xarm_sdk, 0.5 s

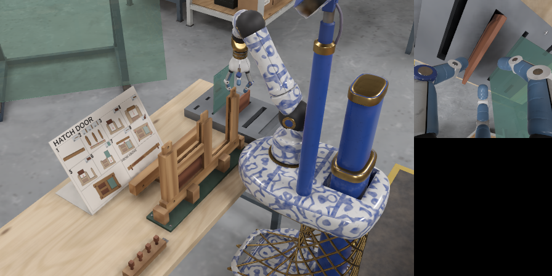R 438 -246 122, 1 0 -100, 100 -3 1, 50, tips 0 -33 146, 28 17 147, -29 16 147. Base. Camera -423 1317 1286, 42 -65 -63, -84 -55 0
arm.set_servo_cartesian([437.6, -245.7, 121.5, 179.6, 0.1, 88.1])
arm.set_gripper_position(298)
arm.move_thumb(0.0, -32.9, 146.5)
arm.move_index(28.4, 16.5, 146.5)
arm.move_middle(-28.7, 16.5, 146.6)
base.move(0.0, 0.0, 0.0)

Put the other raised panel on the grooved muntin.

arm.set_servo_cartesian([437.6, -245.2, 110.8, 179.4, 0.2, 88.1])
arm.set_gripper_position(299)
arm.move_thumb(0.0, -32.7, 146.6)
arm.move_index(28.7, 16.7, 146.6)
arm.move_middle(-29.0, 16.6, 146.6)
